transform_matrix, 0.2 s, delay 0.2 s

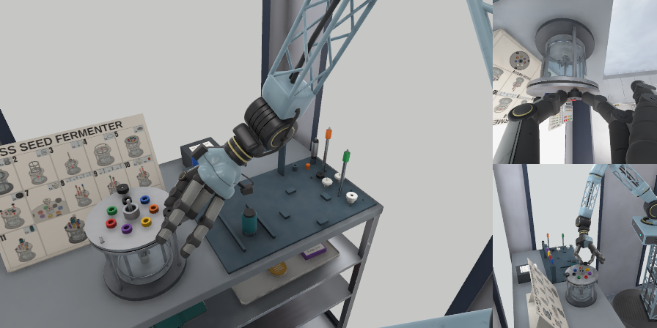R 553 359 198, -7 77 -64, -100 -5 5, 25, tips 0 -26 175, 30 106 171, 0 23 178, -30 108 170. Camera 2 285 690, 81 -12 -58, -16 -99 -1
matrix: -0.010 -0.998 -0.068 0.553 -0.641 -0.046 0.766 0.359 -0.767 0.051 -0.639 0.198; gripper: 0.025; thumb: 0.000 -0.026 0.175; index: 0.030 0.106 0.171; middle: 0.000 0.023 0.178; ring: -0.030 0.108 0.170

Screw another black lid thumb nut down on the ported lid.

matrix: -0.010 -0.998 -0.068 0.553 -0.641 -0.046 0.766 0.360 -0.767 0.051 -0.639 0.198; gripper: 0.037; thumb: 0.000 -0.031 0.175; index: 0.030 0.119 0.161; middle: 0.000 0.029 0.178; ring: -0.030 0.117 0.163
